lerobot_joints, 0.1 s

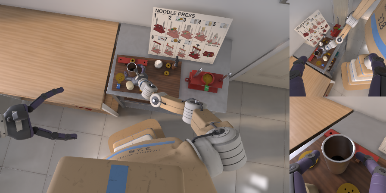R joints 21 14 -62 57 21 -21 135, 518 -172 856, 81 11 -57, 14 -99 0, 75, tips 0 -46 146, 0 46 147. L joints 100 52 -58 127 -61 34 -172, 289 99 1364, -3 -77 -64, -100 5 -1, 126, tips 0 75 146, 0 -74 147. Torso joints 687. Base. Camera 142 -100 1921, 18 -7 -98, -38 -92 0
{"right_j1.pos": 21.5, "right_j2.pos": 13.6, "right_j3.pos": -61.6, "right_j4.pos": 56.9, "right_j5.pos": 21.1, "right_j6.pos": -21.2, "right_j7.pos": 135.1, "right_grip.pos": 60, "right_thumb_x.pos": 0.0, "right_thumb_y.pos": -46.0, "right_thumb_z.pos": 146.4, "right_index_x.pos": 0.0, "right_index_y.pos": 45.7, "right_index_z.pos": 146.8, "left_j1.pos": 99.7, "left_j2.pos": 52.5, "left_j3.pos": -58.4, "left_j4.pos": 127.4, "left_j5.pos": -60.9, "left_j6.pos": 34.2, "left_j7.pos": -171.7, "left_grip.pos": 100, "left_thumb_x.pos": 0.0, "left_thumb_y.pos": 74.6, "left_thumb_z.pos": 146.0, "left_index_x.pos": 0.0, "left_index_y.pos": -74.1, "left_index_z.pos": 146.5, "t1.pos": 687.4, "forward.pos": 0.0, "left.pos": 0.0, "turn_left.pos": 0.0}

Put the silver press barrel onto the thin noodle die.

{"right_j1.pos": 21.5, "right_j2.pos": 13.6, "right_j3.pos": -61.6, "right_j4.pos": 56.9, "right_j5.pos": 21.1, "right_j6.pos": -21.3, "right_j7.pos": 135.1, "right_grip.pos": 52, "right_thumb_x.pos": 0.0, "right_thumb_y.pos": -42.1, "right_thumb_z.pos": 146.3, "right_index_x.pos": 0.0, "right_index_y.pos": 40.8, "right_index_z.pos": 146.8, "left_j1.pos": 99.7, "left_j2.pos": 52.5, "left_j3.pos": -58.4, "left_j4.pos": 127.3, "left_j5.pos": -60.9, "left_j6.pos": 34.2, "left_j7.pos": -171.8, "left_grip.pos": 100, "left_thumb_x.pos": 0.0, "left_thumb_y.pos": 74.6, "left_thumb_z.pos": 146.0, "left_index_x.pos": 0.0, "left_index_y.pos": -74.1, "left_index_z.pos": 146.5, "t1.pos": 687.4, "forward.pos": 0.0, "left.pos": 0.0, "turn_left.pos": 0.0}
